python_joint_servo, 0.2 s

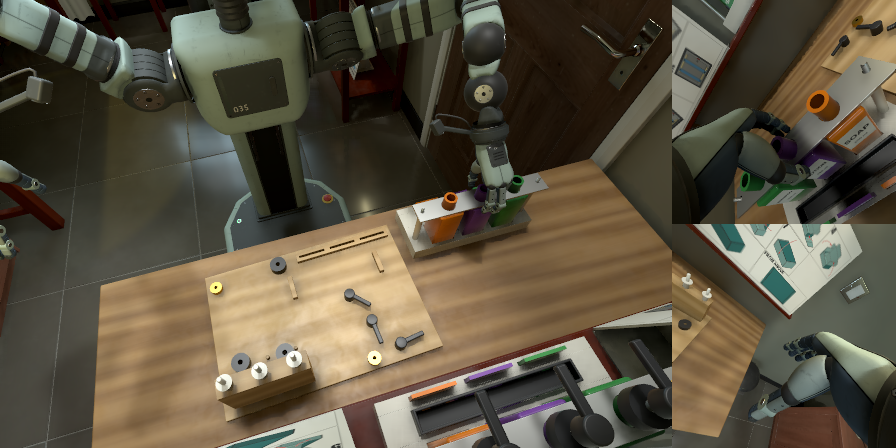R joints 170 36 40 88 77 -27 -37, 475 -329 1138, 1 1 -100, 96 -29 0, 81, tips 13 -10 103, 18 89 104, 3 90 105, -11 90 102. L joints 147 70 48 109 67 3 -53, 491 379 918, 0 2 -100, -100 -3 0, 51, tips 12 -8 105, 20 -71 105, 5 -72 106, -8 -34 55. Torso joints 597. Base. Camera 852 -3 1536, -52 12 -84, 28 96 -3
right.servo_j([2.963, 0.632, 0.694, 1.543, 1.351, -0.471, -0.647])
right.gripper.move(0.081)
right.move_thumb(0.013, -0.010, 0.103)
right.move_index(0.018, 0.089, 0.104)
right.move_middle(0.003, 0.090, 0.105)
right.move_ring(-0.011, 0.090, 0.102)
left.servo_j([2.565, 1.223, 0.837, 1.907, 1.172, 0.051, -0.918])
left.gripper.move(0.051)
left.move_thumb(0.012, -0.008, 0.105)
left.move_index(0.020, -0.071, 0.105)
left.move_middle(0.005, -0.072, 0.106)
left.move_ring(-0.008, -0.034, 0.055)
torso.move(0.597)
base.move(0.000, 0.000, 0.000)

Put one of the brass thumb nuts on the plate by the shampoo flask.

left.servo_j([2.571, 1.214, 0.841, 1.902, 1.179, 0.041, -0.915])
